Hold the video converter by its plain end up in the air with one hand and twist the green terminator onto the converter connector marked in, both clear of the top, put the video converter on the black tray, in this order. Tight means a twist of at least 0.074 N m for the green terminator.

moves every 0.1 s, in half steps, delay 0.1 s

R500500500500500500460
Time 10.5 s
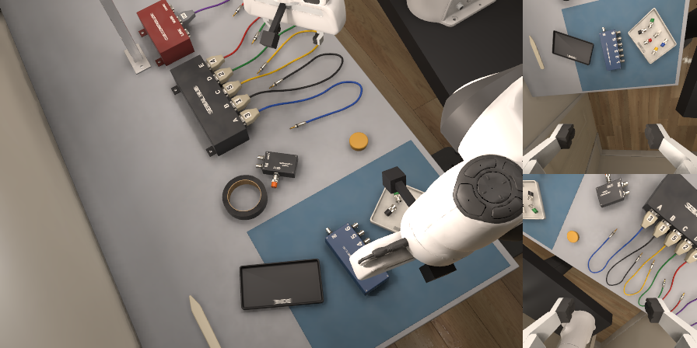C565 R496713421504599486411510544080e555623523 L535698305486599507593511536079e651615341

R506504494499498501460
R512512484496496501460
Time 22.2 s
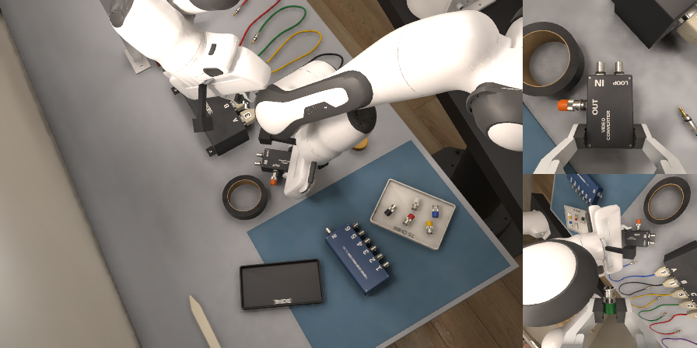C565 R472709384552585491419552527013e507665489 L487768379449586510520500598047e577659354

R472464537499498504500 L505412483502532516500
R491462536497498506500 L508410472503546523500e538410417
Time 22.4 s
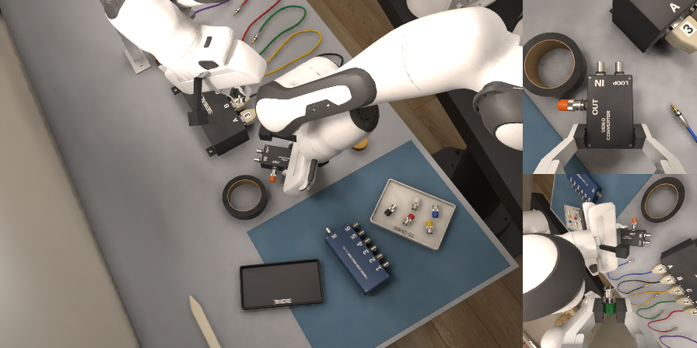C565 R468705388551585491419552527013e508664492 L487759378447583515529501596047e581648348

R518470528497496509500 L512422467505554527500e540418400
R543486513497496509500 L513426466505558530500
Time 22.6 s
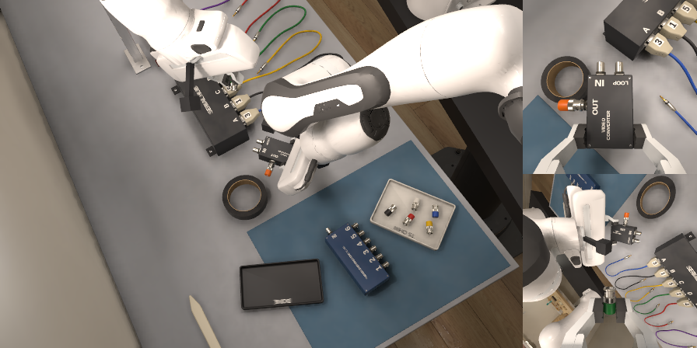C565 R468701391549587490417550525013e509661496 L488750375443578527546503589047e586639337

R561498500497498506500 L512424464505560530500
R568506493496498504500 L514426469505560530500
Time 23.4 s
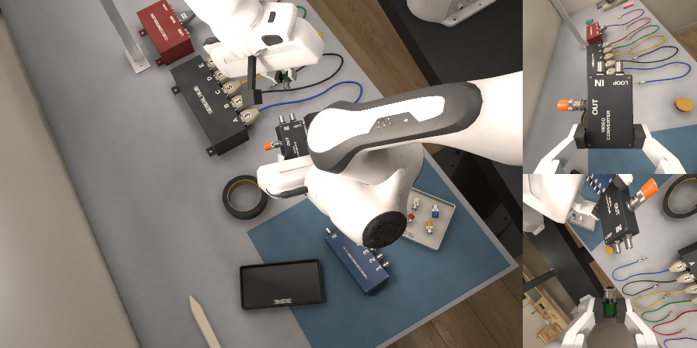C565 R492703388541590488412543520013e512657507 L494721361458554573591531529047e606623318

R501508482499500501500 L503480489503516508500
R500506489 L500490497
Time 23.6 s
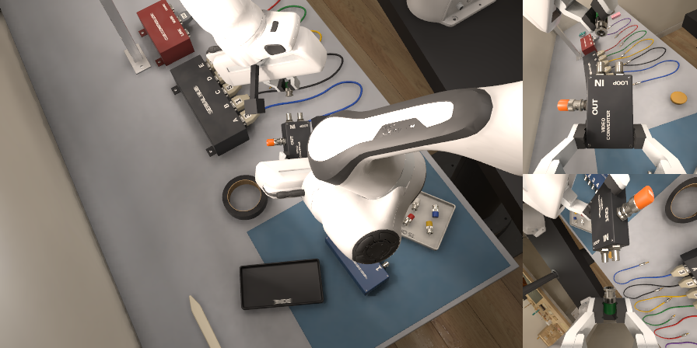C565 R493704385542590488412543520013e511658504 L495717359464550579592536518047e608622317

R500506489
R500504492
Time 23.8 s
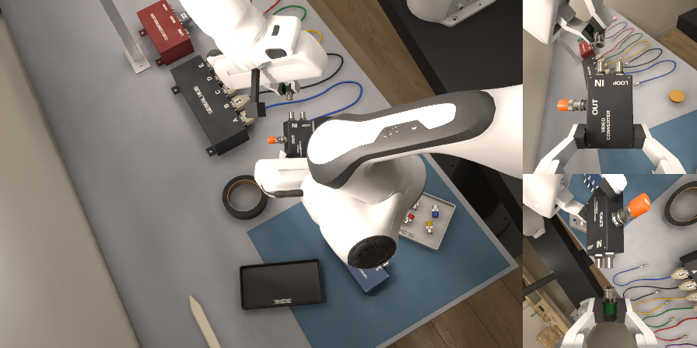C565 R493705383541590487412543520013e511658503 L495717359466550580592537517047e608622317

R500502494 L501500499
hold
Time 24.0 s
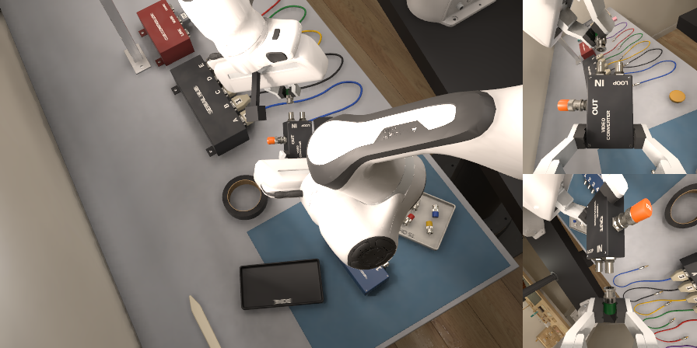C565 R493705383541590487412543520013e511658502 L495717359466550580592536517047e608622317

hold
hold
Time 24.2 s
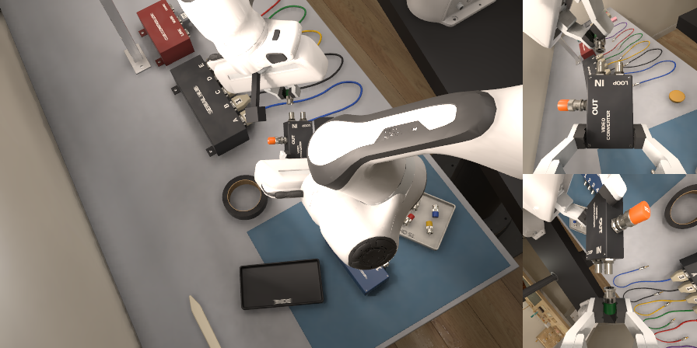C565 R493705382541590487412543520013e511658502 L495717358465550580592537517047e608622317

R500502494
R501504490500500497500
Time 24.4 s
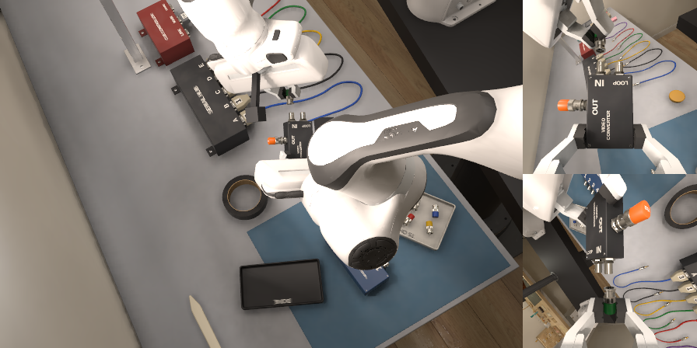C565 R493706382541590487412543520013e511659502 L495717358465550580592537517047e608622317

R503506489
R501504490500502497500 L499500501
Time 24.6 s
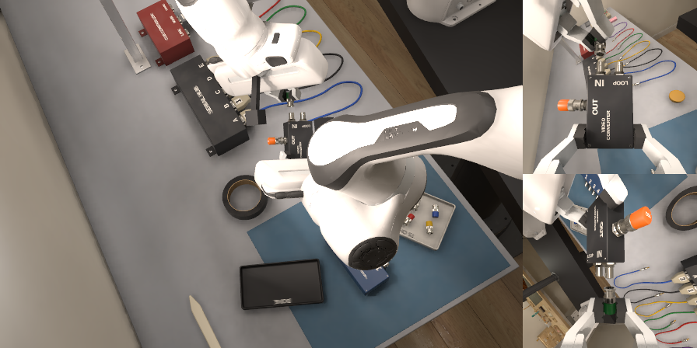C565 R493706381542590487412544520013e510659501 L495717358465550580592536517047e608622317

R501502490
R500504492
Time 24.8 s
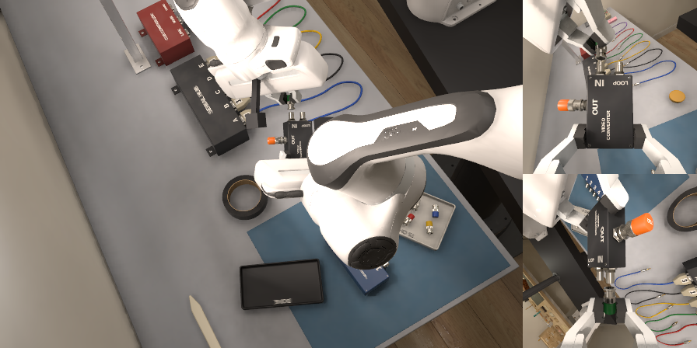C565 R493707380543589487413545521013e510660500 L495717359465550580592536517047e608622317

R500504492
R500504492
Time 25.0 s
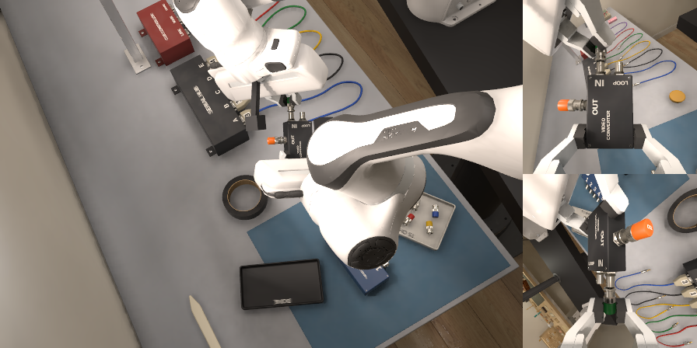C565 R493707379543589487413545521013e510660499 L495717359465550579592537517047e608622317

R501504490
R501504490
